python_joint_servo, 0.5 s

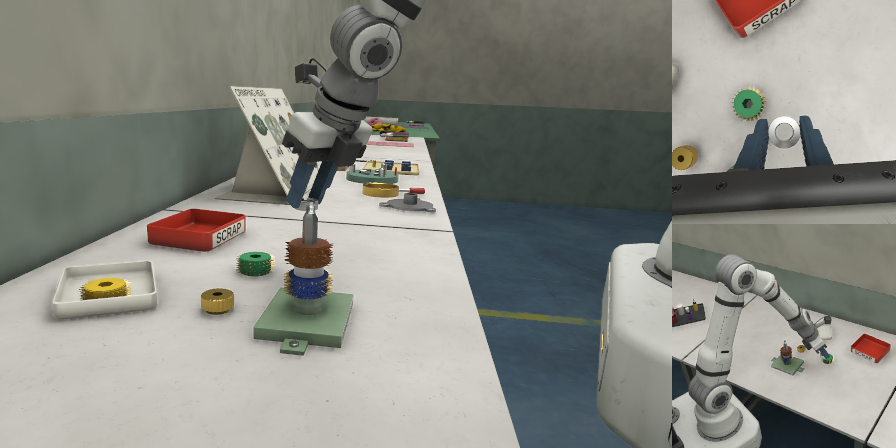R joints -5 21 127 -50 12 -112, 559 5 111, 42 -12 -90, -28 -96 0, 31. Torso joints 478. Camera 196 607 254, 45 -86 -25, -88 -47 4
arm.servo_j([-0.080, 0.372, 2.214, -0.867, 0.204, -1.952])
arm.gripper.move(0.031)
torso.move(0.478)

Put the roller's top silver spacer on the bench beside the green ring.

arm.servo_j([-0.029, 0.583, 2.155, -1.632, 0.186, -1.115])
arm.gripper.move(0.000)
